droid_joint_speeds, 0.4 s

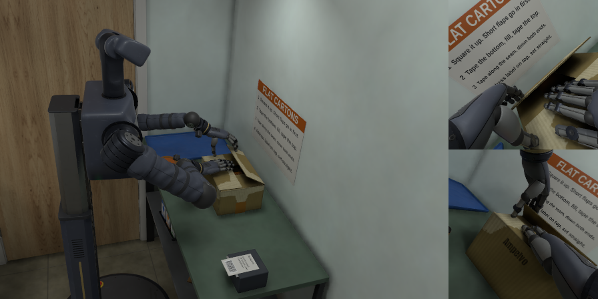R joints 53 -1 -104 88 -12 -67 92, 464 190 82, 39 19 -90, 81 40 43, 31, tips 56 102 78, 28 141 99, 5 154 101, -19 145 96, -39 122 87. L joints 3 44 -11 118 25 -53 25, 531 284 164, 31 -5 -95, -94 12 -31, 84, tips 16 3 124, 21 -96 126, 4 -95 125, -12 -96 121, -27 -93 108. Torso joints 769. Base. Camera 70 -1350 1153, 23 83 -50, 97 -22 8

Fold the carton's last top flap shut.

[-0.04, 0.01, -0.07, 0.25, -0.03, -0.26, 0.01, 0.69, 0.000, 0.006, -0.010, -0.004, 0.009, -0.009, 0.000, 0.000, 0.000, 0.003, -0.002, 0.008, 0.000, 0.002, -0.004, 0.15, 0.03, -0.09, -0.05, 0.16, -0.26, -0.03, 0.19, -0.001, -0.005, 0.002, 0.000, 0.003, -0.002, 0.000, 0.000, 0.000, 0.000, 0.000, 0.000, 0.000, 0.000, 0.000, 0.001, 0.000, 0.000, 0.000]
